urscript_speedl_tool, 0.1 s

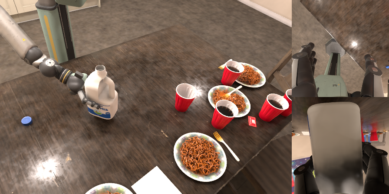R -115 680 614, 90 35 -25, 27 0 96, 85, tips 0 -57 145, 23 45 147, 0 45 147, -23 45 147. L 67 382 1194, 0 100 0, -13 0 -99, 126, tips 0 76 145, 23 -74 147, 0 -74 147, -23 -74 147. Camera 805, 7 73 67, 100 -10 0

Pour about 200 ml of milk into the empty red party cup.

speedl(in_tool([-0.030, 0.005, -0.012, 0.00, 0.00, 0.00]), a=5) # right
rq_move(114) # right
set_thumb([0.000, 0.000, 0.000]) # right
set_index([0.000, 0.000, 0.000]) # right
set_middle([0.000, 0.000, 0.000]) # right
set_ring([0.000, 0.000, 0.000]) # right
speedl(in_tool([0.000, 0.000, 0.000, 0.00, 0.00, 0.00]), a=5) # left
rq_move(0) # left
set_thumb([0.000, 0.000, 0.000]) # left
set_index([0.000, 0.000, 0.000]) # left
set_middle([0.000, 0.000, 0.000]) # left
set_ring([0.000, 0.000, 0.000]) # left
